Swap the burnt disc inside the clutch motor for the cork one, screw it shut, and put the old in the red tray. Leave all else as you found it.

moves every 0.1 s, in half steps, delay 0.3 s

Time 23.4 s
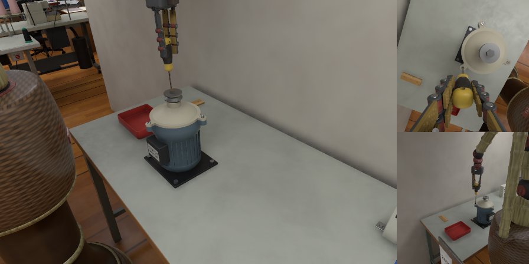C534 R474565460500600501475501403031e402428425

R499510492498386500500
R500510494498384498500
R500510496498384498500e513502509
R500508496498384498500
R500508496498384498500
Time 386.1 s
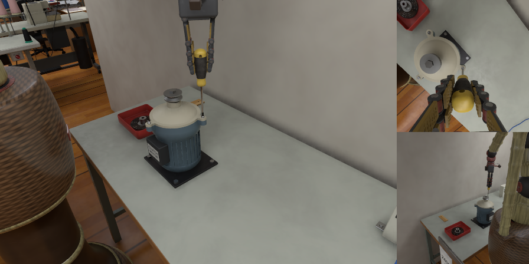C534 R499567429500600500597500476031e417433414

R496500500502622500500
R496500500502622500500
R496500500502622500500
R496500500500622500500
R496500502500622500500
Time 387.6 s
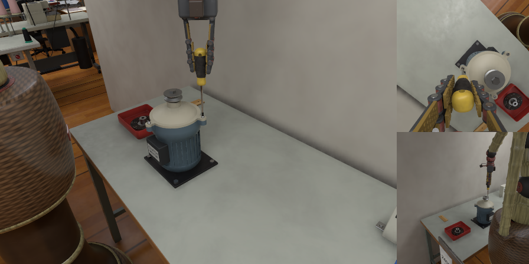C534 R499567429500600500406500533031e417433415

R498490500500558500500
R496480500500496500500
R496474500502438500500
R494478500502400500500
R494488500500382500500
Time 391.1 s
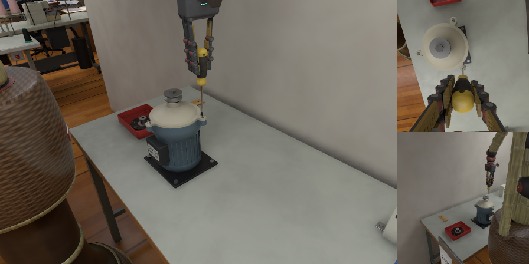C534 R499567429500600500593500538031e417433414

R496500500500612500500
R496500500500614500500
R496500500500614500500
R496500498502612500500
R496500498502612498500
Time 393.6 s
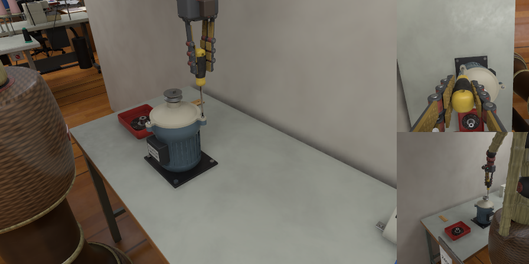C534 R499567429500600500415500447031e417433415

R496502500500550500500
hold
hold
hold
R496502498500534500500
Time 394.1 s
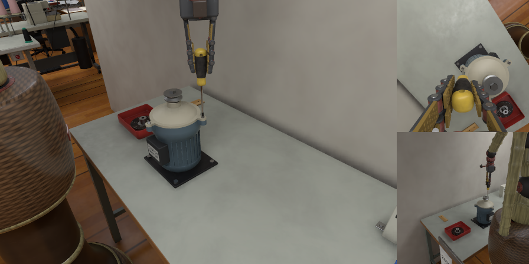C534 R499567429500600500400500495031e417433415

R496502498500566500500
R496502498500584500500
R496502498500580500500
R496502498500554500500
hold
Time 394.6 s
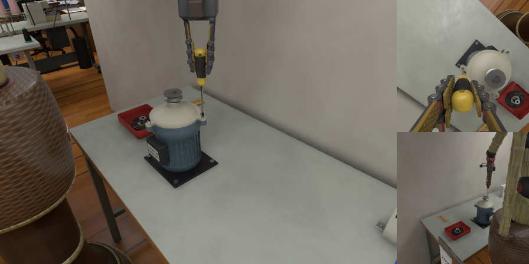C534 R499567429500600500405500531031e417433415

hold
hold
R496502500500534500500
R496502498500560500500
R496502498500550500500
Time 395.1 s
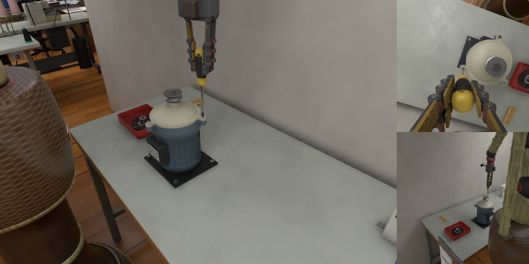C534 R499567429500600500414500551031e417433414

hold
R496502498500508500500
hold
R496498498
R496480500500496500500
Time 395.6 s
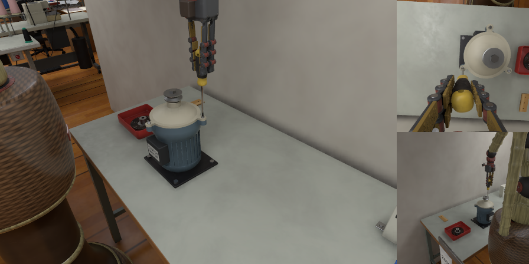C534 R499567429500600500431500572031e417433414

R500462496500484500500
R517460483500452500500
R532482467500422500500
R547504456500402500500
R554518450500392500500
R556524447500388500500
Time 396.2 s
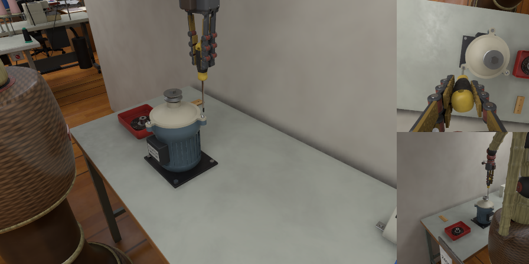C534 R501562427501600500417501556031e417432413

R554524448500388500500
R552520450500390498500
R550520450500390498500
R552522452502388498500
R552524450502388500500
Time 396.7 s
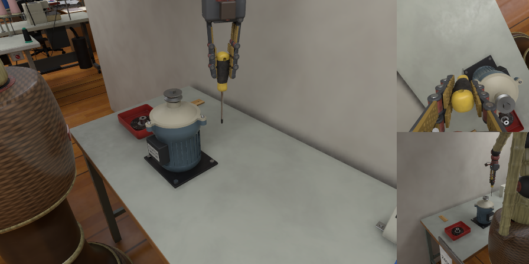C534 R514567416499600500404499473031e427439409

R554526450502388502500
R552528450500390502500
R550532452500390502500
R550534452498390504500
R551536454496390506500
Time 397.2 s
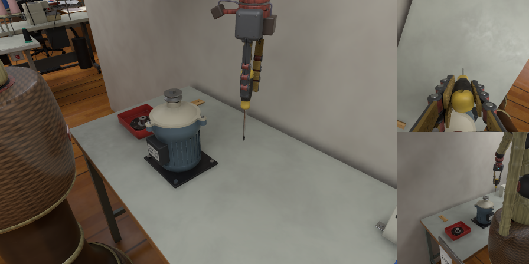C534 R530574401498600501478500402031e442453401

R550538452494392506500
R550538452492394507500
R550540452490394505500
R551540454488394503500
R549542454488394501500
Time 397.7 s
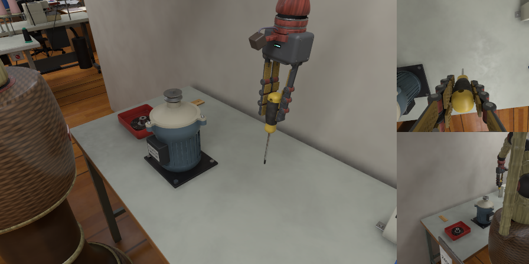C534 R544585388493600494568501426031e455471398

R551540454488394499500
R550540452488394497500
R552542452487396493500
R549546456487400491500
R536564467485424489500
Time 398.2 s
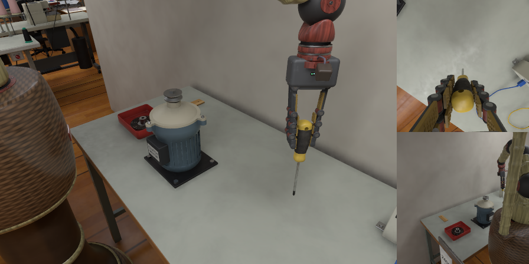C534 R558596376501598481599501511031e461484395

R517580485485452487500
R494584506489478489500
R474574526498492496500
R457560544508500505500
R442560553515502515500
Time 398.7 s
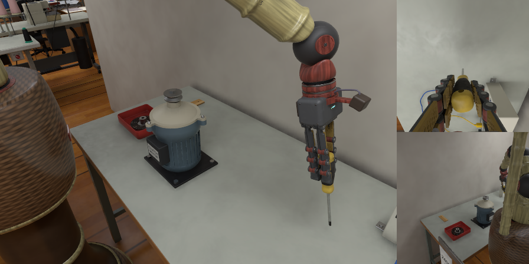C534 R568614367522595477572500570031e463493393

R442568553520502519500
R450568548520500519500
R457570542520500519500
R461570537520500519500
R470564526517500515500
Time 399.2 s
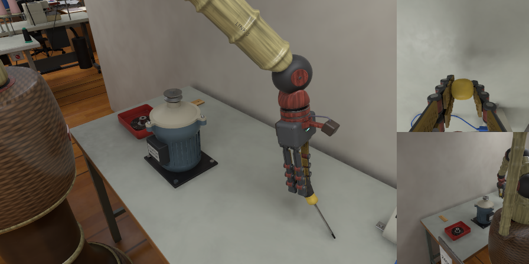C534 R557631378515598485571500570031e464499395

R477554518513500509500
R485542513509502507500
R487536511506500506521
R493522507
hold
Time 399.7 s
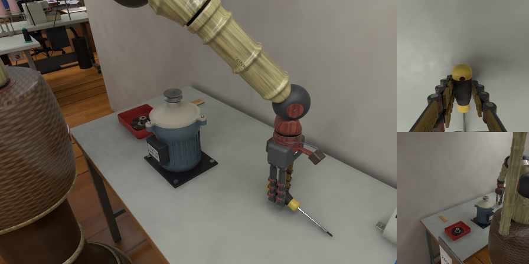C534 R550648385502600498571500571031e466513394

hold
hold
hold
hold
hold
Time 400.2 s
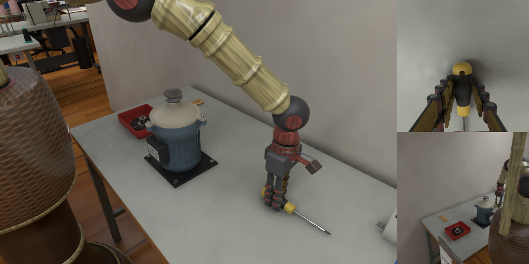C534 R549652386500600500571500571039e466517393

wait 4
R496494502
hold
hold
hold
R496470500500500500518
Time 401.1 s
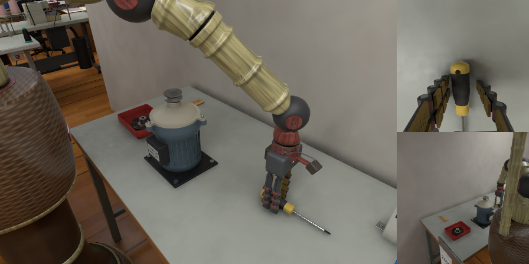C534 R549652386500600500571500571052e466517394

R496442500
R500406500
R496388502
R498376502
R498378502
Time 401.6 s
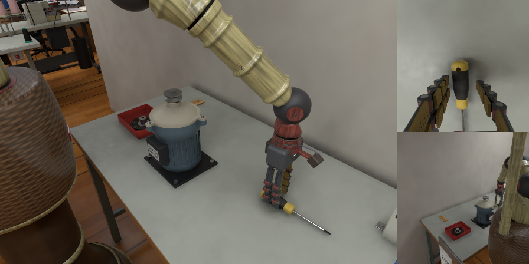C534 R549645386501600500571499571052e466512393

R498398500
R498424500
R496458500
hold
hold
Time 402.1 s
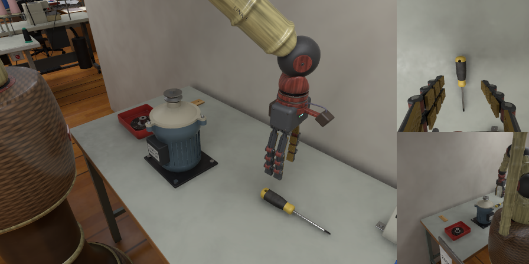C534 R549616386501600500571499571070e461487394

hold
hold
hold
hold
hold
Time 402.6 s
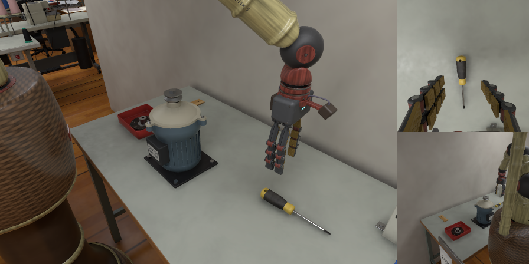C534 R549615386500600500571500571070e461486394

hold
hold
hold
hold
hold
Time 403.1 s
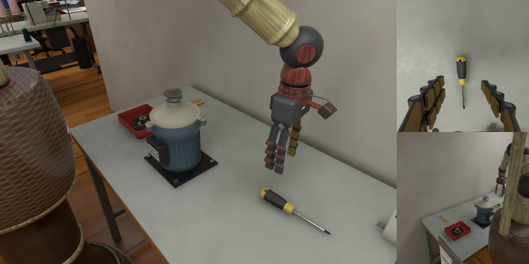C534 R549614386500600500571500571070e461486394

hold
hold
hold
hold
hold
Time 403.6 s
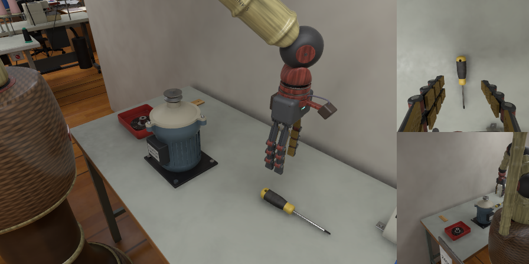C534 R549614386500600500571500571070e461486394

done
